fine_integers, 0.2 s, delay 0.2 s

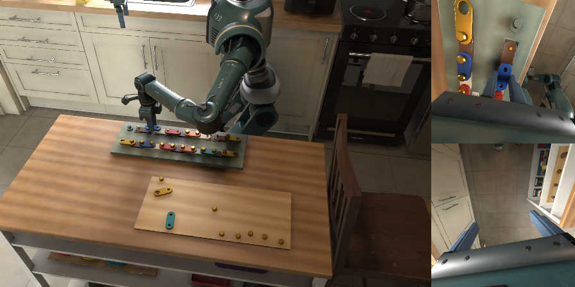R 525 -185 269, 0 0 -100, 0 100 0, 110. L 391 293 53, -1 0 -100, -20 -98 0, 25. Base. Camera 192 1400 1043, -3 -71 -71, -100 5 0
52502,-18478,26892,5,-31415,-1,11000,39145,29342,5260,-31245,3210,91,2475,0,0,0

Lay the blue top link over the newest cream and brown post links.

52505,-18477,26894,6,-31415,0,11000,39135,29296,4179,-31243,3216,81,0,7,0,-1
